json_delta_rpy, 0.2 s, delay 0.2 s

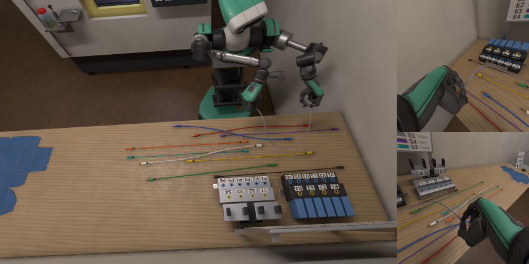R 639 8 204, 30 21 -93, 57 -82 0, 0, tips 17 38 107, 19 52 108, 6 45 62, -10 43 56, -22 42 51. L 638 261 208, 32 -21 -93, -56 -83 -1, 0, tips 18 -39 107, 19 -51 108, 7 -45 62, -10 -43 55, -22 -42 51. Base. Camera 1140 -255 1003, -45 -2 -89, 5 100 -5

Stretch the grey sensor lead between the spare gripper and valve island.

{"base": {"forward": 21.9, "left": 4.5, "turn_left": 0.0}}
